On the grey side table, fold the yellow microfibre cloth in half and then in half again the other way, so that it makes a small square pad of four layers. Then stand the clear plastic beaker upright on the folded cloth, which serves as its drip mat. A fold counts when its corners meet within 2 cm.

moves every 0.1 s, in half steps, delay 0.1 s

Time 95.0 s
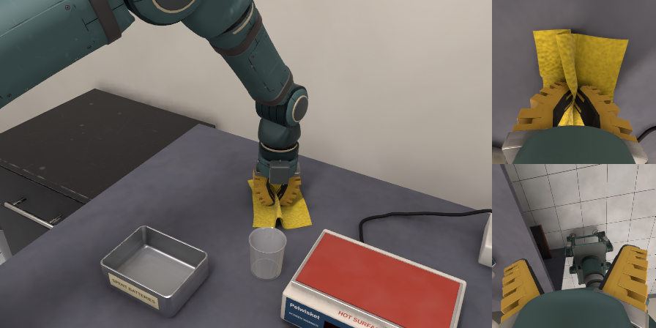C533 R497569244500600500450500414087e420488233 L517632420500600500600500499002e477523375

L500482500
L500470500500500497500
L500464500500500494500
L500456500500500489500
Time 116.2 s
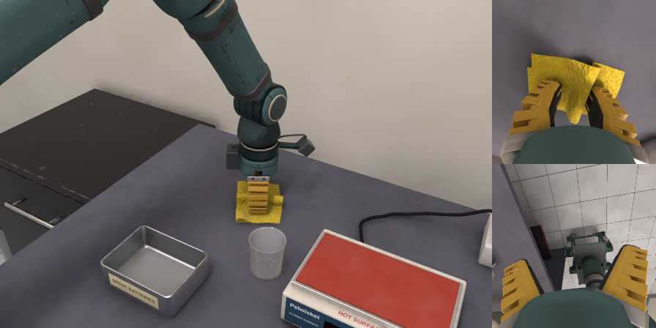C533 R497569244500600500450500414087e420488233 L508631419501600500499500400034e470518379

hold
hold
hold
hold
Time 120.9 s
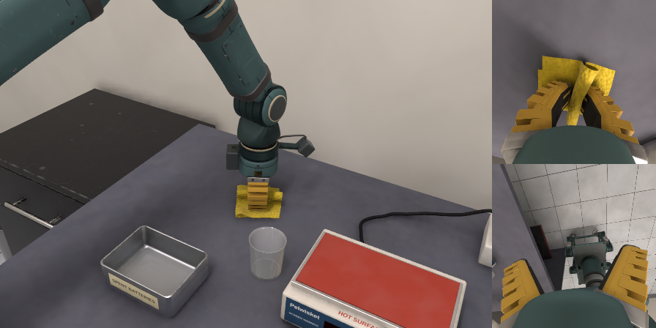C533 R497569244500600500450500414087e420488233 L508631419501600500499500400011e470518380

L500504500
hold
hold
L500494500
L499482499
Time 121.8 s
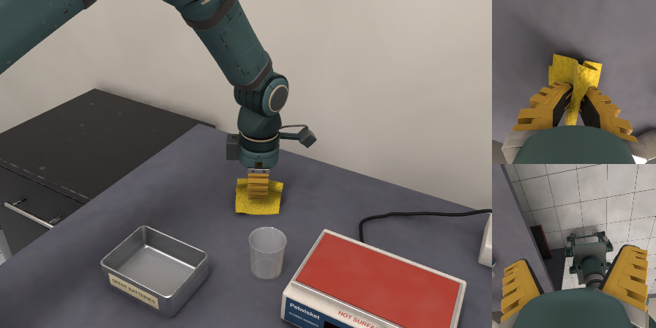C533 R497569244500600500450500414087e419488233 L508623419500600506499506400004e469512375

L499458513528500500500
L500470523534500500500
L502486538544500501500
L502494549554500500500
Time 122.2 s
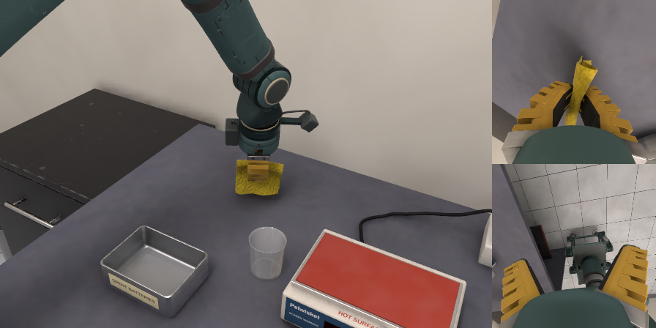C533 R497569244500600500450500414087e420488233 L508616424500595530499530405004e473507365

L502498555558500498500
L502498558559500500500
L502498558559500500500
L504494552557500500500
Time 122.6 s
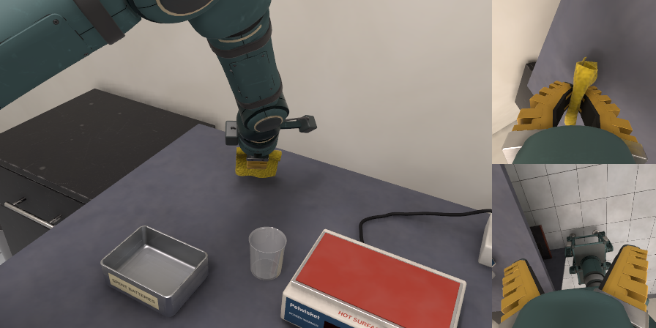C533 R497569245500600500450500414087e419488233 L508616436500575566499566425004e489521345

L503494540544500498500
L503496528533502498500
L500500517518500499500
L500502506507500501500
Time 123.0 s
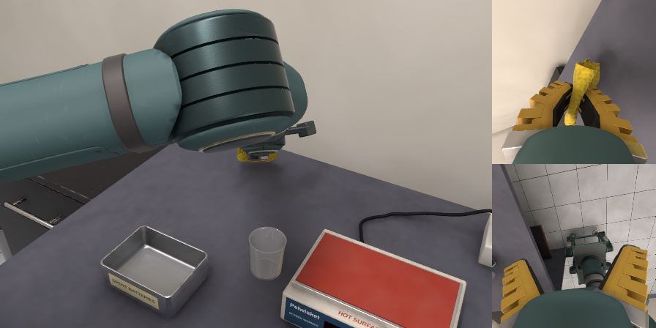C533 R497569244500600500450500414087e419488233 L509615442501558581500581442004e497540333

hold
hold
hold
hold
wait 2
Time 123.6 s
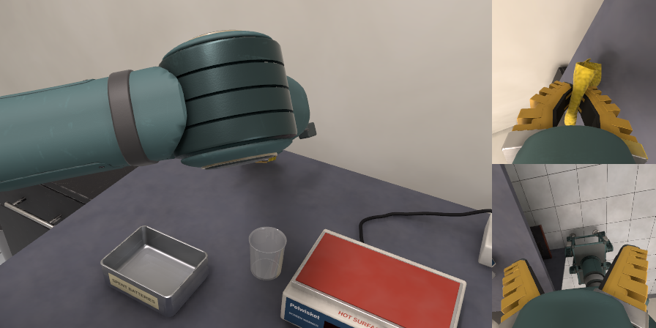C533 R497569244500600500450500414087e420488233 L509615442500557582499582443004e498541333

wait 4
L499514487
L498528476
L500534466
L500534463
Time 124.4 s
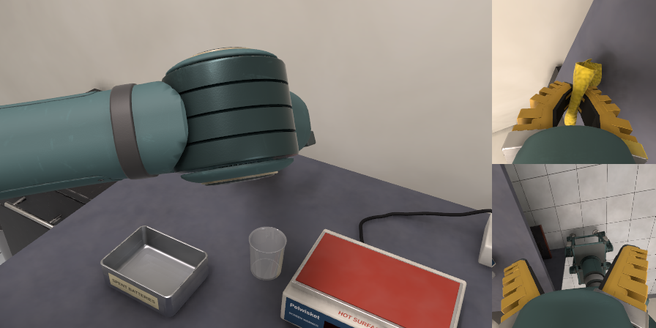C533 R497569244500600500450500414087e420488233 L508620438500557582499582443004e499545329

L498532459
L498526459
L500522458
L498518459
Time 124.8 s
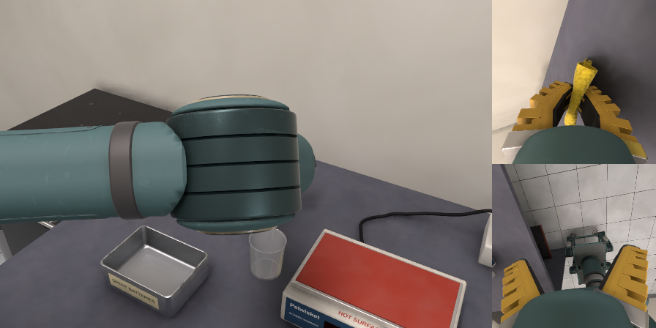C533 R497569244500600500450500414087e419488233 L508625430500557582499582443004e499550321

L501516459
L500512463
L500506477
hold
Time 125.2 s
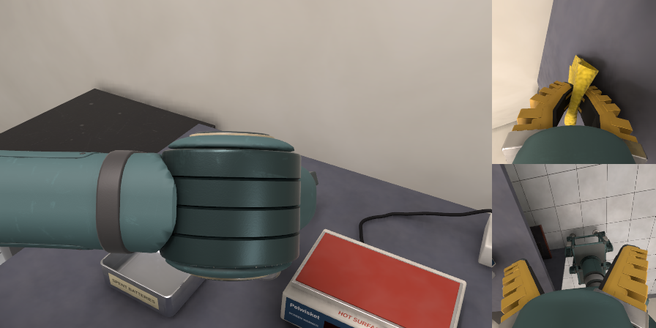C533 R497569244500600500450500414087e420488233 L508628422501557582499582443004e499552314

L499500501
hold
L500500500500500500520
L500496500
L500492500
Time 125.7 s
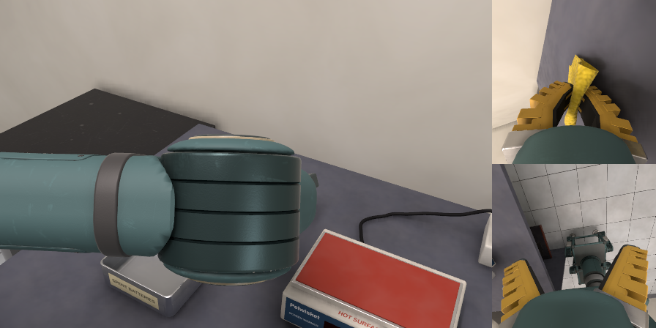C533 R497569244500600500450500414087e420488233 L508628422501557582499582443004e499552314

L500490497
L500490492500500500518
L500494477494500500500
L500492466489500500505
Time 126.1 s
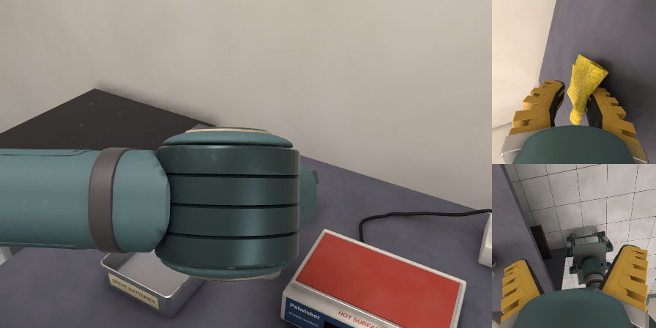C533 R497569244500600500450500414087e420488233 L508626421500557582499582443028e498550313

L500484463483500500500
L498476467475500500507
L501466482467500502500
L499458496462500502509
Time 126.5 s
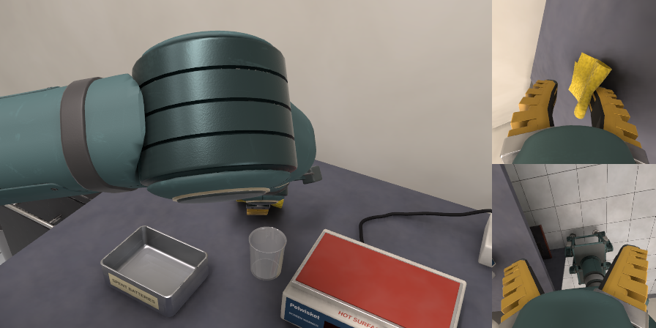C533 R497569244500600500450500414087e420488233 L508622414501569573499573431044e496536315

L497458506456500502500e436366630
L493460510449500500500e419384647
L490470516446500500514
L485482521445500502500e414448643
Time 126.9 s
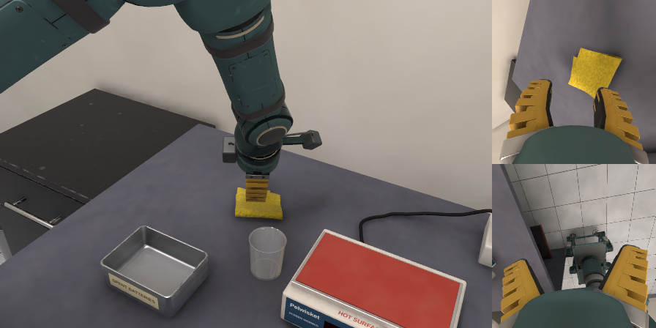C533 R497569244500600500450500414087e420488233 L507613416500590543499543410069e479505348

L482492524446500500512e431480623
L482500521449500500500
L485504518458500500505
L487506516467500499500
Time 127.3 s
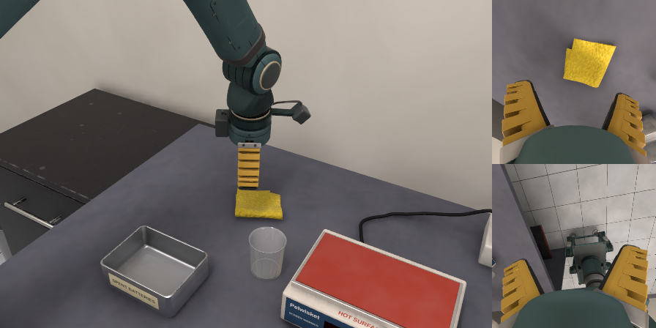C533 R497569244500600500450500414087e420488233 L503612420499600509499509400087e468503368

L492504509479500499500
hold
hold
hold
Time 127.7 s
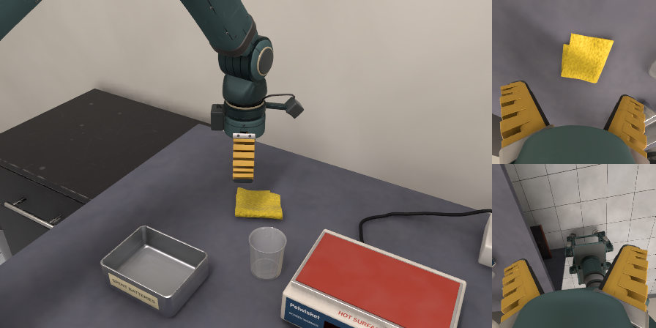C533 R497569244500600500450500414087e420488233 L502613421500600500499500400087e466505373

hold
L501504501500488500500
L503506503501474501492
L503508506501462501500
L504510507501454501486
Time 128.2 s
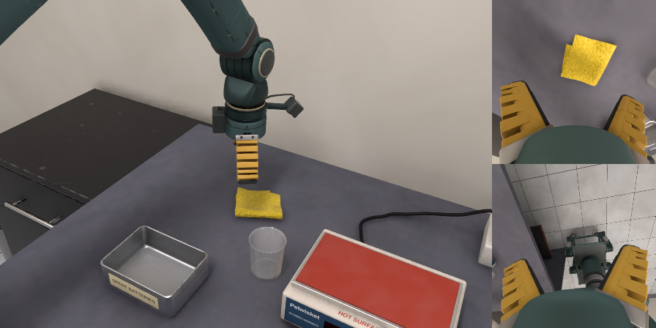C533 R497569244500600500450500414087e420488233 L502614422499600501515501401087e468506372

L506512508500448500500
L506512508500444500493
L506512508501442501500
L504512507501444501493
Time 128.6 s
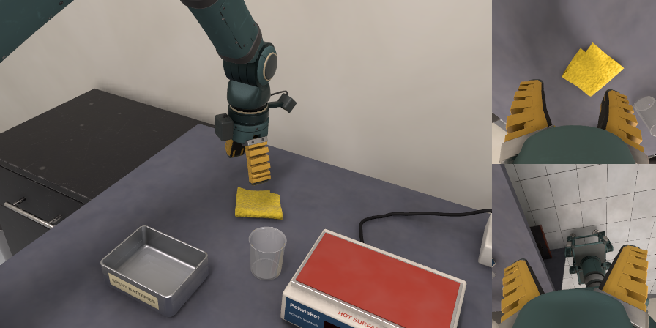C533 R497569244500600500450500414087e420488233 L504616423499600500552501415068e471510371

L504512507501444501500
L506510508501444501493
L507510507501446501500
L506512508501444501492
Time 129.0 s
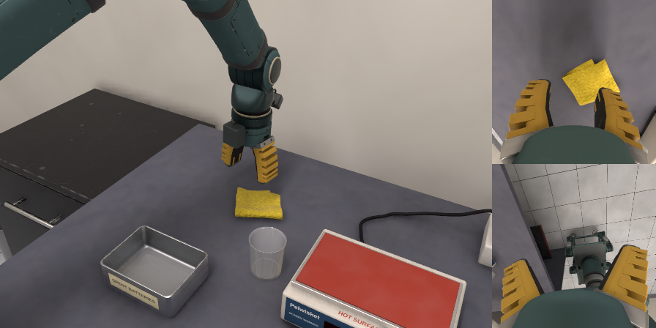C533 R497569244500600500450500414087e420488233 L505618425498600501579502438057e474513370

L506512508501444501500
L504512507500444500493
L504512507500444500500
L506512508501444501493
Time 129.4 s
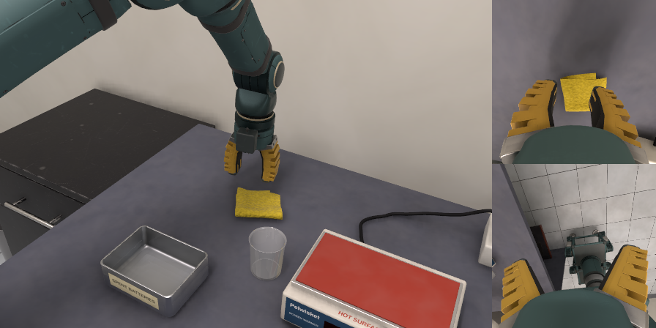C533 R497569244500600500450500414087e420488233 L506621427497600500598503480045e478518369

L506512508501446501500
L504510507501450501495
L503508506501458501500
L504506504500468500500
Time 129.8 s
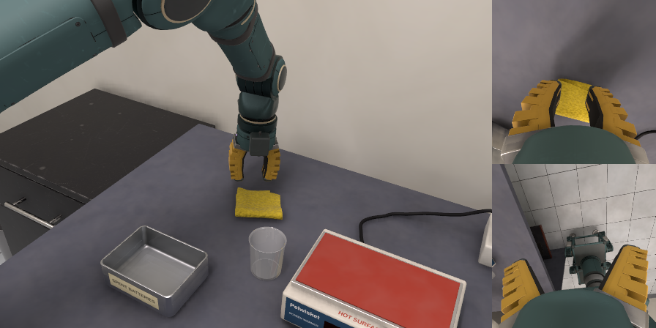C533 R497569244500600500450500414087e420488233 L507623428496600499599504516036e481523368

L503504503500482500500
hold
L500500500
hold
hold
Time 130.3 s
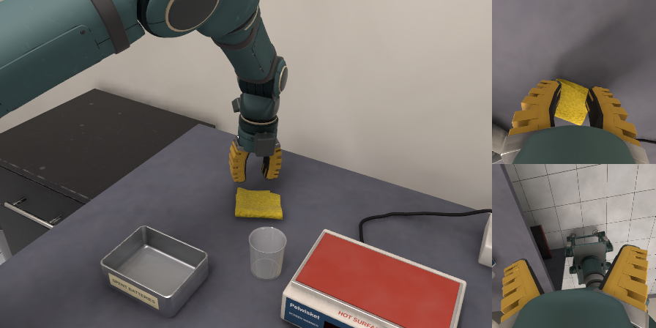C533 R497569244500600500450500414087e420488233 L507624428496600499597504524036e482524368

hold
L500498500
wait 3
L501514499500502500500
L501526499
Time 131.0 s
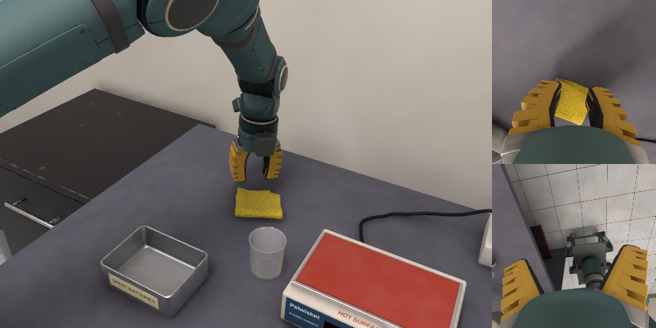C533 R497569244500600500450500414087e420488233 L507624428496600499597504524036e482524368

L500530497500502500500
L500526500500502500500
L500522500
L500518500
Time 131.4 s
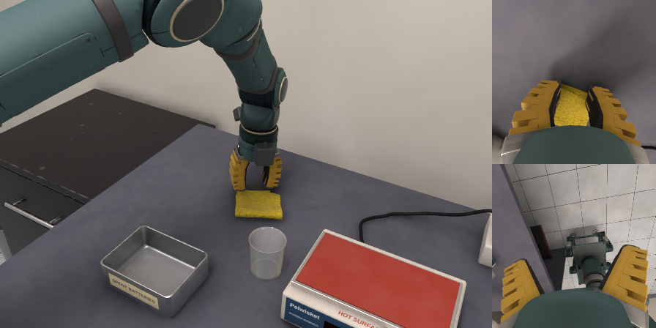C533 R497569244500600500450500414087e420488233 L507630428496600499597504522036e483528369

L500512500
hold
hold
hold
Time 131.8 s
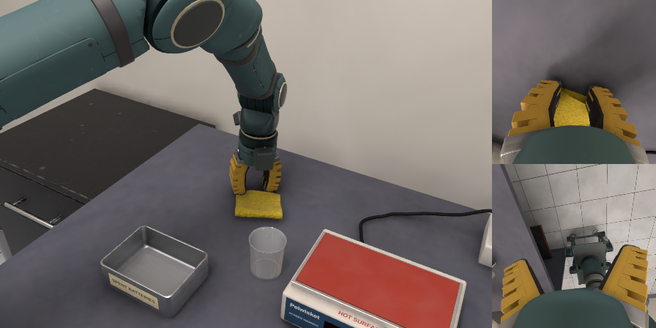C533 R497569244500600500450500414087e420488233 L507631428496600499597504522036e483528369

L499506499501500499500
L499506499500502497503
L499506499
L496506499500504500506
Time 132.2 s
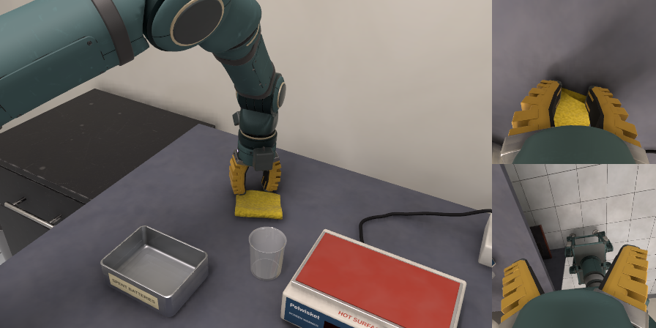C533 R497569244500600500450500414087e420488233 L507631428497600499598503521035e483528369

L494506500500506500500e501502496
L494506500501506499503
L492506500500506500500
L493506499500506500500
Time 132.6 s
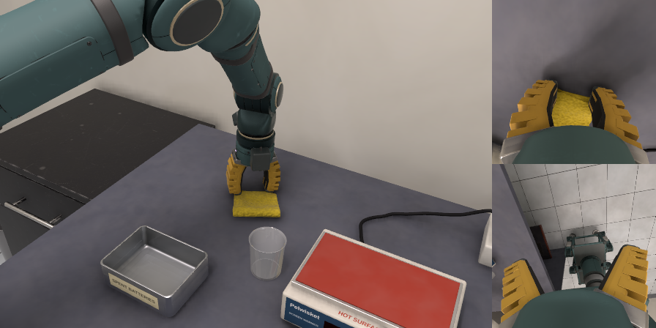C533 R497569244500600500450500414087e420488233 L506631428498600500598502518045e483527369

L494506500
hold
hold
hold
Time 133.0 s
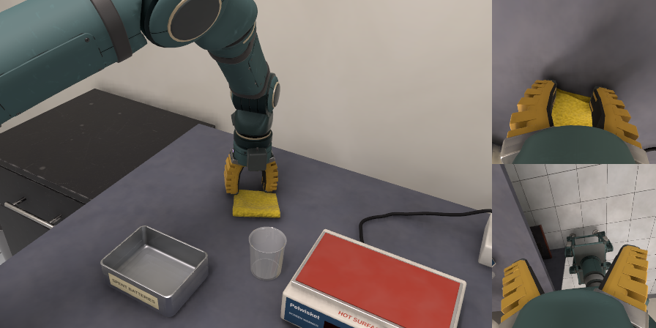C533 R497569244500600500450500414087e420488233 L505631428498600500599502515047e482527369

L499494499
L499480499
L500466500
L500462500
